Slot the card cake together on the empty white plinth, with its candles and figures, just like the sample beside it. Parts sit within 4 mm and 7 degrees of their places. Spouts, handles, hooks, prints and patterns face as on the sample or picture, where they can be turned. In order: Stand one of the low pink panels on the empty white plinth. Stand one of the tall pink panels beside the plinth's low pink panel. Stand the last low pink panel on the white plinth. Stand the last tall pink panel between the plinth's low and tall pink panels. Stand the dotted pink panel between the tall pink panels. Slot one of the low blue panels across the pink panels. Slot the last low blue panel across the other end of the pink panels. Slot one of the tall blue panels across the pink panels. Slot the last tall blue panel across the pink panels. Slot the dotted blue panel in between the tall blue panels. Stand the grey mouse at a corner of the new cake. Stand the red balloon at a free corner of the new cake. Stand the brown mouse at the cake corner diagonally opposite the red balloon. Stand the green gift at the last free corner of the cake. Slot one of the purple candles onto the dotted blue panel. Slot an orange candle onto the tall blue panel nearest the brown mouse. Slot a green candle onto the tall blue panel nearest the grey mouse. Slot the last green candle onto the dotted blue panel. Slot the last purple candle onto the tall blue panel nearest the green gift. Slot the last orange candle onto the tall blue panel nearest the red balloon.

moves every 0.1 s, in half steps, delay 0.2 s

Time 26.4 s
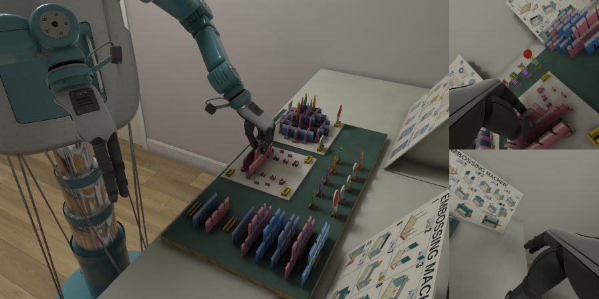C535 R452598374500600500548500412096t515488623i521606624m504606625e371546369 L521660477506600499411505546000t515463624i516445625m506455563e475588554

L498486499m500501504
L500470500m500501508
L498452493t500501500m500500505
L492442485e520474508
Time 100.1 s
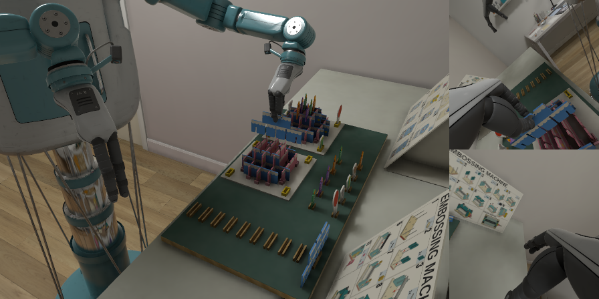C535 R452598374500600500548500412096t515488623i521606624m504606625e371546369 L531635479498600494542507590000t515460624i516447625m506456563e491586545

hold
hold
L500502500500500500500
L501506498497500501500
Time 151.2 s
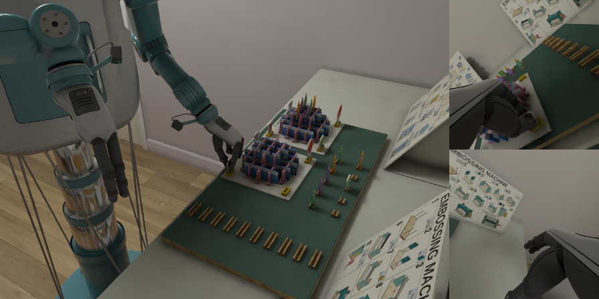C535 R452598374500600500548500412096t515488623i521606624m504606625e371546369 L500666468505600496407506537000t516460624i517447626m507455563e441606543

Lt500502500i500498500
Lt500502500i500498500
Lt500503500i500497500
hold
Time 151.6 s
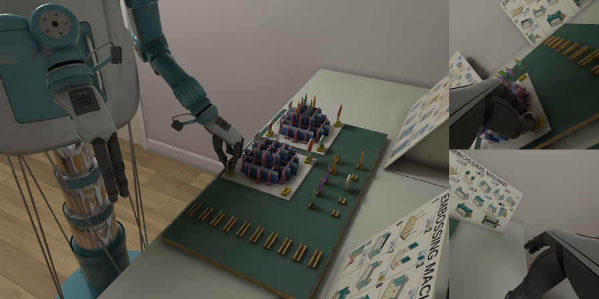C535 R452598374500600500548500412096t515488623i521606624m504606625e371546369 L500666468505600497407506537000t515462624i517445626m507455563e441606543

Lt500501500i499497500m500500502
Lm500503504
Lm500501507
L501490498m500500504
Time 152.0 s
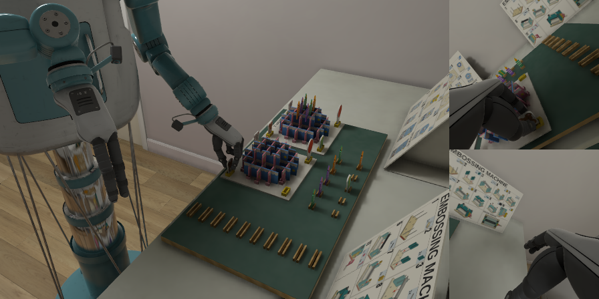C535 R452598374500600500548500412096t515488623i521606624m504606625e371546369 L500666468505600497407506537001t515464624i516442626m507455564e441606543

L501474498m500500503
L504452499m500500502
L509436499
L533438494500502500500t500501500m499500502
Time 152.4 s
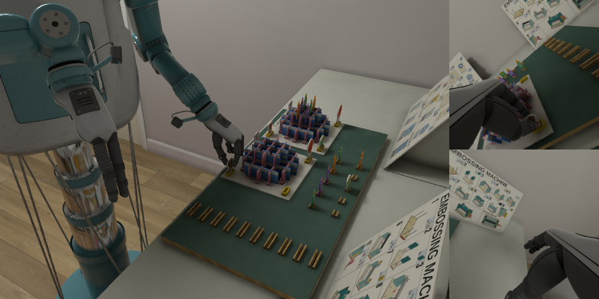C535 R452598374500600500548500412096t515488623i521606624m504606625e371546369 L500663468505600497407506537000t515464624i516442626m507457569e441606543

L565454485502504501500m499500502
L591472478502506501500m500500502e599506485
L601488477502506501500m500500502
L605496478500506500500m500500502
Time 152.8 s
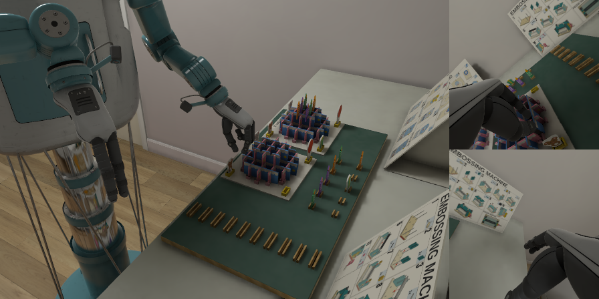C535 R452598374500600500548500412096t515488623i521606624m504606625e371546369 L509652466505600497408506539001t515465624i516442626m506457572e450606544

L606500476500506500500
L606504476500506500500
L606506476502506501500
L604508476502506501500
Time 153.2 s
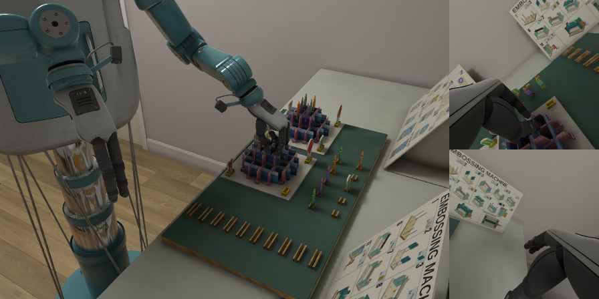C535 R452598374500600500548500412096t515488623i521606624m504606625e371546369 L530651461504600497410505543001t515465624i516442626m506457574e469606538

L604510476500506500500
L604512476500506500500
L603516478500506500500
L599518478500506500500
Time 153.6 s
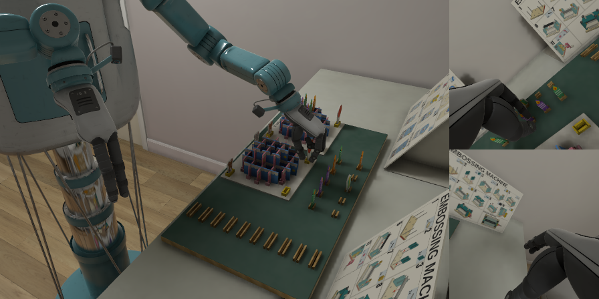C535 R452598374500600500548500412096t515488623i521606624m504606625e371546369 L552653456503600498412503547001t515465624i516442626m506457574e485604529

L594522479500506500500
L574524483
L545524489
L519518493
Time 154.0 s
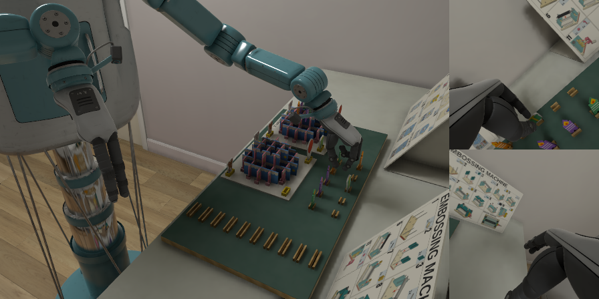C535 R452598374500600500548500412096t515488623i521606624m504606625e371546369 L572657451502600498414503551001t515465624i516442626m506457574e498600516

L505510497
hold
hold
L498508499500502500500
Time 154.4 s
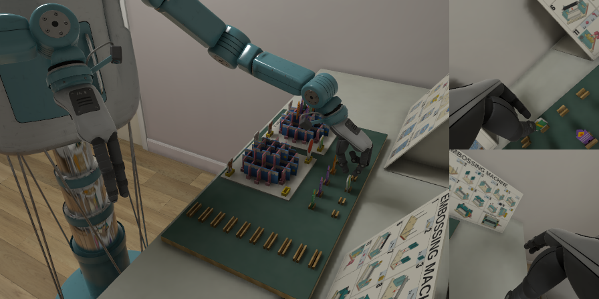C535 R452598374500600500548500412096t515488623i521606624m504606625e371546369 L577660450502600498414503551001t515465624i516442626m506457574e501599510

L498518499
L500528500
L501534498
L501530498
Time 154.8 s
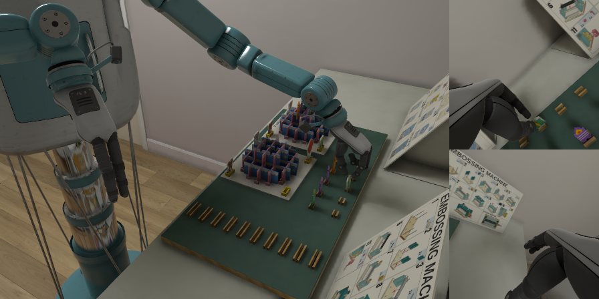C535 R452598374500600500548500412096t515488623i521606624m504606625e371546369 L576662450502600498414503551001t515465624i516442626m506457574e501599509

L500522500
L499512502
hold
hold
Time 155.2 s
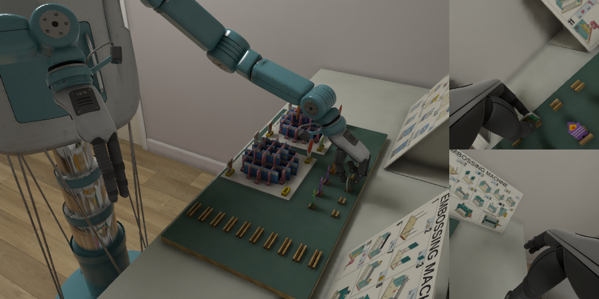C535 R452598374500600500548500412096t515488623i521606624m504606625e371546369 L577667450502600498414503551001t515465624i516442626m506457574e500600506

hold
Lt500498500i500504500
L501500498502498501500t500496500i501506500
L503500499t500496500i501507499
L503500499501500503500t500496500
L503500499503502505500i500502499
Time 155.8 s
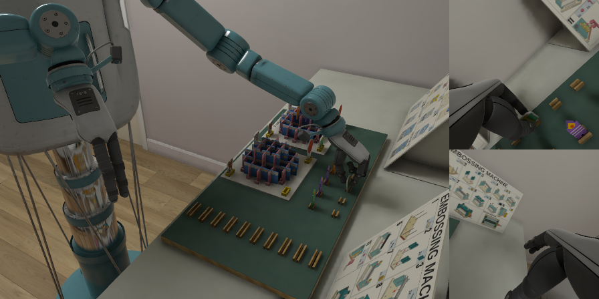C535 R452598374500600500548500412096t515488623i521606624m504606625e371546369 L576668450502600499414503551000t515464624i516444626m506457574e500600506

L503498499t500497499i501505499
L503498499501500503500t500493497i501509497m500500498
Lt501491497i502512496m500500497
L500494500t501491497i502510496m500500497
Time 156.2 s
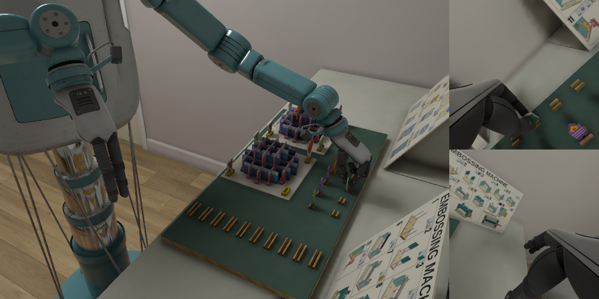C535 R452598374500600500548500412096t515488623i521606624m504606625e371546369 L577668449500600500414500552000t515462625i516446626m506457574e501600504

L500488500t501490497i502510497m500500497
L500478500m500500497
L496464499m500500497
L484442497i501511496m500500497
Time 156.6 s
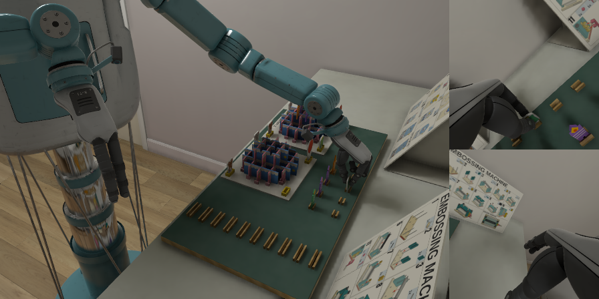C535 R452598374500600500548500412096t515488623i521606624m504606625e371546369 L577667449499600501414499551000t515461624i517448626m506457570e501599504

L467430498501498498500
L442434497499496497500m500500497
L420450494497494497500
L404472493497494497500i501508497m500500497
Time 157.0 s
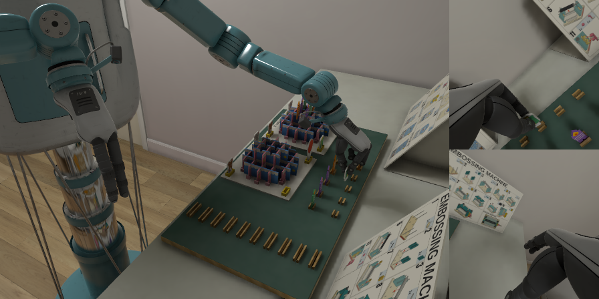C535 R452598374500600500548500412096t515488623i521606624m504606625e371546369 L574656449500600500414500551000t515462624i517450625m506457567e501598511

L398490491497492497500
L398508491499492497500
L402522490499494497500i501507497m500498499
L414540492499496497500
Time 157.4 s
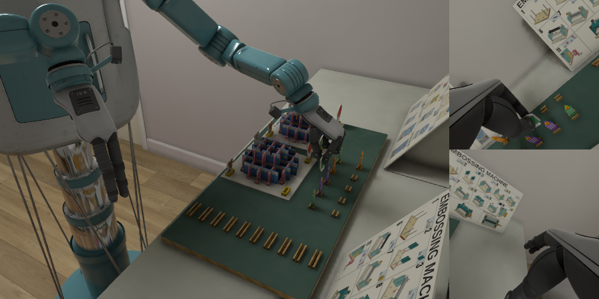C535 R452598374500600500548500412096t515488623i521606624m504606625e371546369 L556649448503600498412504547000t515463625i517450625m506457564e492602521

L430554495499496497500
L457552497e464520501
L482540498e484510499
L496522499500500500500e494504498
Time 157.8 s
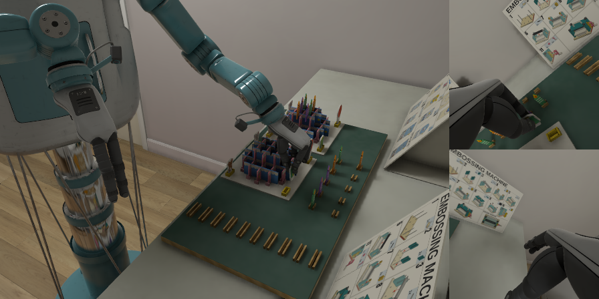C535 R452598374500600500548500412096t515488623i521606624m504606625e371546369 L538657447506600497410506543000t515463625i517450625m506455563e480609524

hold
hold
hold
L504502499501498504500
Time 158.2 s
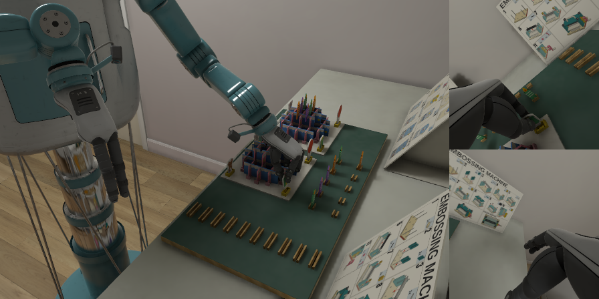C535 R452598374500600500548500412096t515488623i521606624m504606625e371546369 L536662446506600497410507543000t515463625i517450625m506455563e477611524

L507504498500494513500
L507508498502494515500
L504510499
L502510501t502488496i501506498
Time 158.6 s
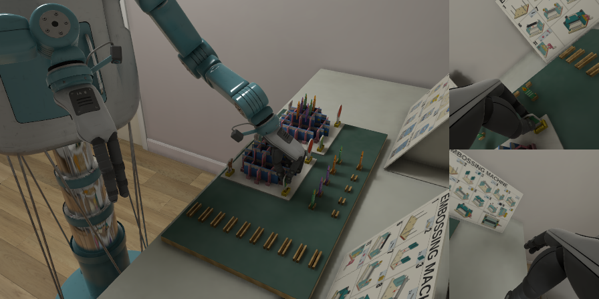C535 R452598374500600500548500412096t515488623i521606624m504606625e371546369 L536662446501600498408502540000t515463625i517450625m506455563e479611523

L500510500
L500510500
L500510500
L500512500499500502500
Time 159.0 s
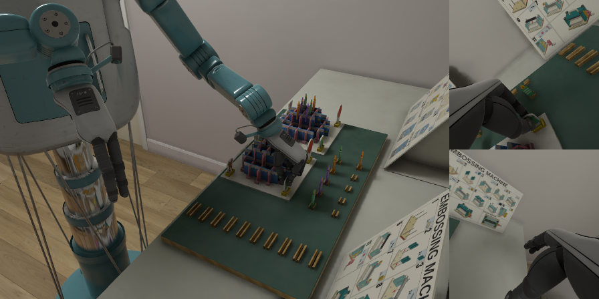C535 R452598374500600500548500412096t515488623i521606624m504606625e371546369 L537665446498600498408499540000t515462624i517450625m506455563e480611521

L498514499
hold
L499506502
L499502502
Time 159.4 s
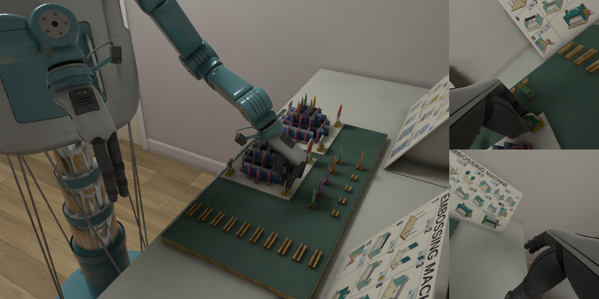C535 R452598374500600500548500412096t515488623i521606624m504606625e371546369 L537666446498600498408499540000t515462624i517450625m506455563e479611521

hold
hold
L500502500t501494498i500503499
Lt499500500i500499500
Lt500501500
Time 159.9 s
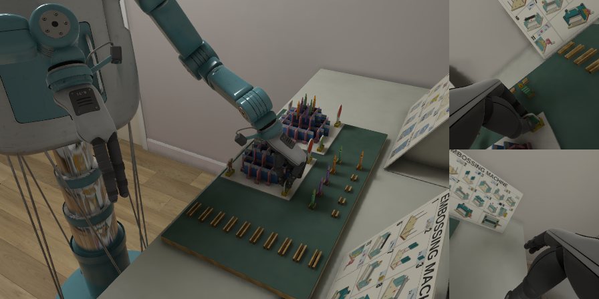C535 R452598374500600500548500412096t515488623i521606624m504606625e371546369 L537666446498600498408499540000t515462624i517449625m506455563e479611521

Lt500501500i500498501
Lt500501500i499497501
Lt500502499i499496501
L500500500t501505499i499489500m500501504
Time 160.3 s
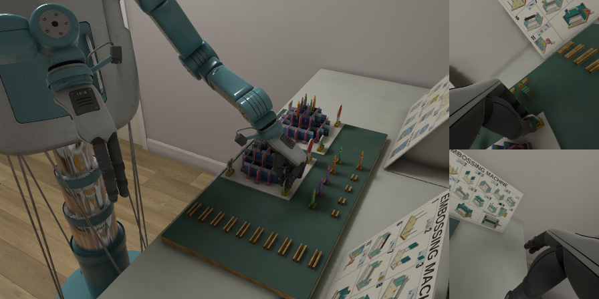C535 R452598374500600500548500412096t515488623i521606624m504606625e371546369 L537666446498600498408499540000t515465625i517449625m506455563e479611521

Lt501505500i499492500m500502507
Lt500502500i499495499m500502507
Lt500498501i500499500m500500504
L500492500t500496500m500499504
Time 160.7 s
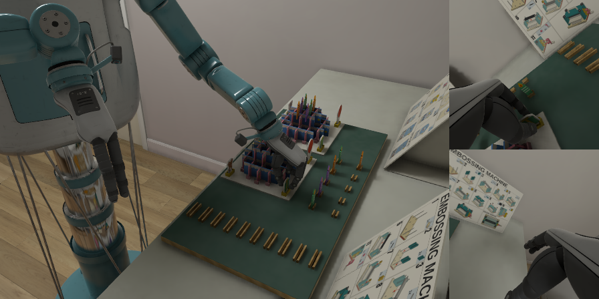C535 R452598374500600500548500412096t515488623i521606624m504606625e371546369 L536666446498600498408499540004t515468624i516442626m506456566e479611521

L500480500m500500502
L502468501m500500502
L502460501m500500502
L517464507501502498500
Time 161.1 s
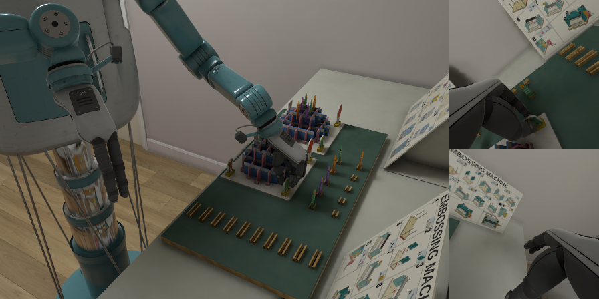C535 R452598374500600500548500412096t515488623i521606624m504606625e371546369 L536664446498600498408499540002t515466624i516441626m506456572e480611521

L541472515501504498500
L566480525503508499500
L582482532503512499500
L588486534501512498500
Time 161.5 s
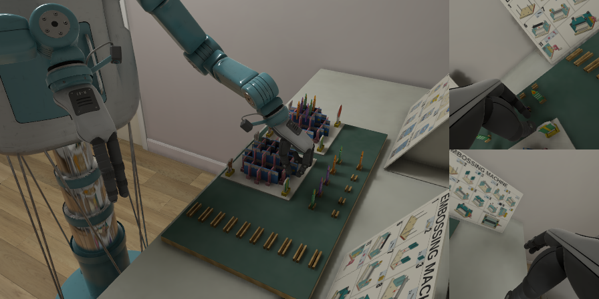C535 R452598374500600500548500412096t515488623i521606624m504606625e371546369 L542657448499600498409499542002t515465624i516441626m506456574e483608523

L588490534501512498500
L573498529501510498500
L548508519501506498500
L524510510
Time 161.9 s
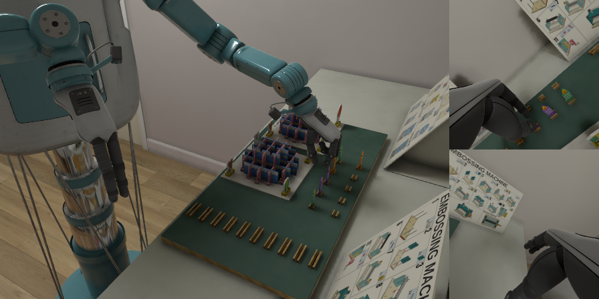C535 R452598374500600500548500412096t515488623i521606624m504606625e371546369 L560654455499600500413500549002t515465624i516441626m506456574e493601524

hold
L502502501
hold
hold
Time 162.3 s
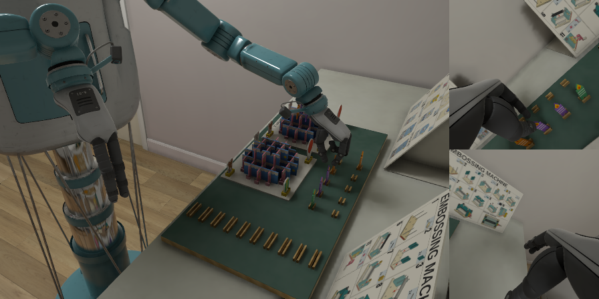C535 R452598374500600500548500412096t515488623i521606624m504606625e371546369 L564656457500600500414500551002t515465624i516441626m506456574e496599524

L500508500500502500500
L500518500
L500530500
L500538500
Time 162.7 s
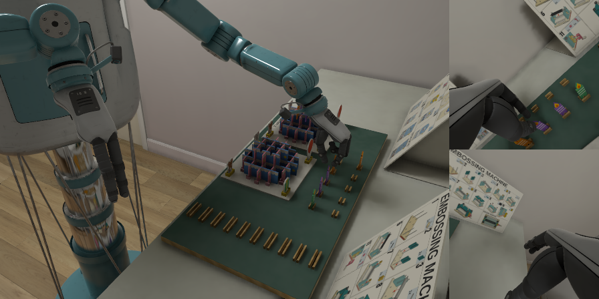C535 R452598374500600500548500412096t515488623i521606624m504606625e371546369 L565657457500600500414500551002t515465624i516441626m506456574e496599523

L500534500
L499526502
L498514499
hold
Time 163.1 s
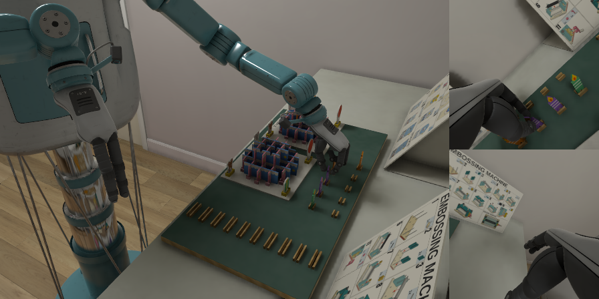C535 R452598374500600500548500412096t515488623i521606624m504606625e371546369 L565664457500600500414500552002t515465624i516441626m506456574e495601521

L500500500
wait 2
Lt500496500i501506500
L500500500500498500500
Lt500496500i501507499
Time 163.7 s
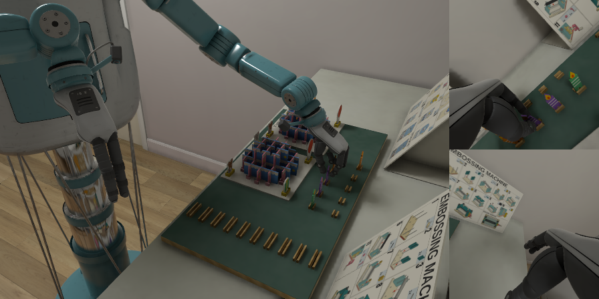C535 R452598374500600500548500412096t515488623i521606624m504606625e371546369 L564665457500600500414500552002t515465624i516441626m506456574e494601521

L500500500500500500500t500496500i500505499
Lt500499499i500503499
Lt501495498i501506498m500500499
L500500500t501492497i502509497m500500497
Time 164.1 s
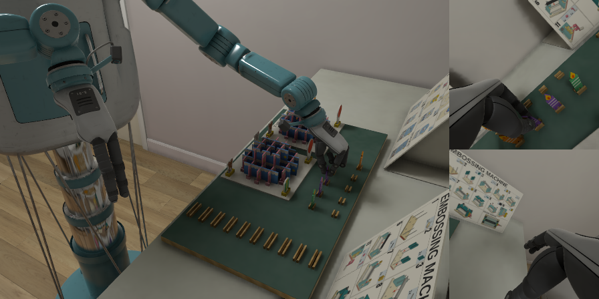C535 R452598374500600500548500412096t515488623i521606624m504606625e371546369 L564665457500600500414500551000t515462625i517447626m506456574e494602521

L500498500i501508497
L500494500m500500497
L500488500m500500497
L498476499m500500497
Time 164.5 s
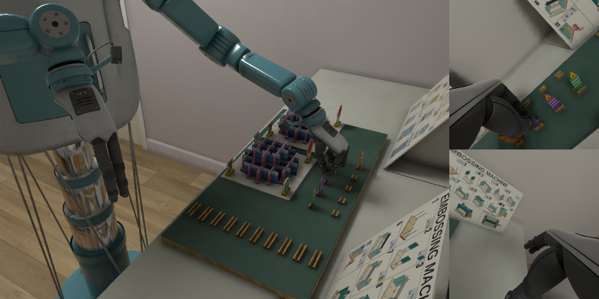C535 R452598374500600500548500412096t515488623i521606624m504606625e371546369 L564665457500600500414500551000t516462624i517448626m506456571e494601521

L495462503m500500497
L480438511e502476540
L460418521500498500500m500500497
L432422531499494497500
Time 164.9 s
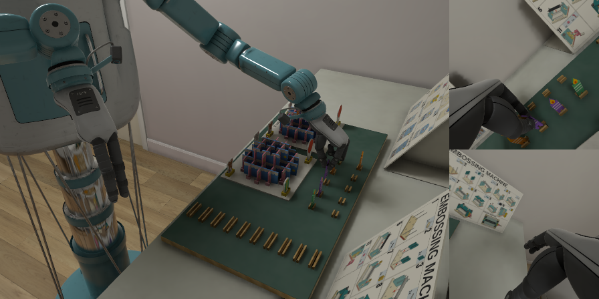C535 R452598374500600500548500412096t515488623i521606624m504606625e371546369 L564659457500600500414500551000t515462624i517448625m506456568e495600523

L412440540499492497500
L402460547499492497500m500499497
L397474549499492497500
L396488551499492497500
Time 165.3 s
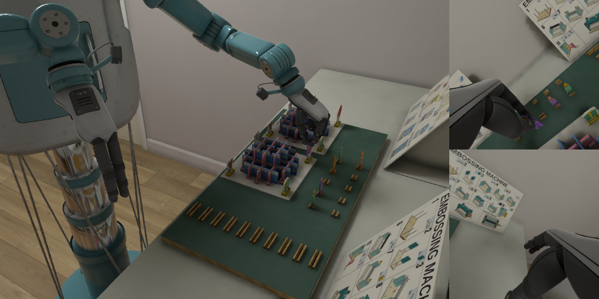C535 R452598374500600500548500412096t515488623i521606624m504606625e371546369 L549644464502600499412502548000t515462624i517448625m506456565e489596536

L401496549499492497500
L425506537498494499500
L453512523500496500500
L478510510
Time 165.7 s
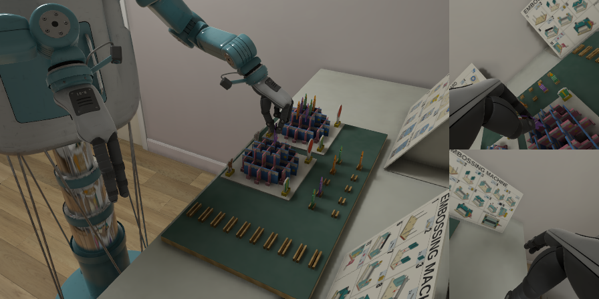C535 R452598374500600500548500412096t515488623i521606624m504606625e371546369 L529642474505600498410505543000t515462624i517448625m506455563e470597548

L493506502
hold
hold
L500500500
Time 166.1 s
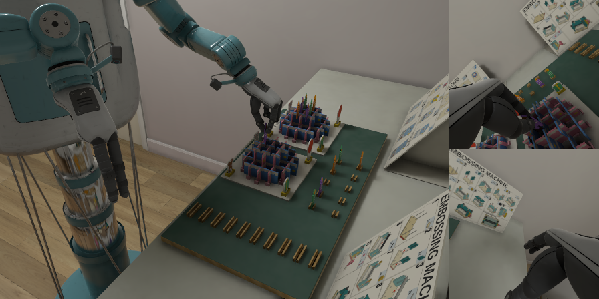C535 R452598374500600500548500412096t515488623i521606624m504606625e371546369 L525643476505600498409505542000t515462624i517448625m506455563e463597551

L502502501
L502506501499504502500
L504510499499506502500
L504512501499506502500
L502512501
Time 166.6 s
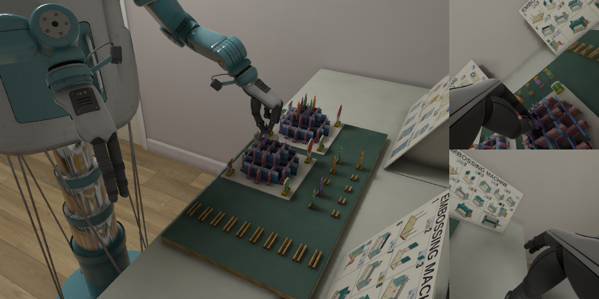C535 R452598374500600500548500412096t515488623i521606624m504606625e371546369 L525644476504600498410504543000t515462624i517448625m506455563e463597551

L500510500
L501510498
L500512500
L500514500
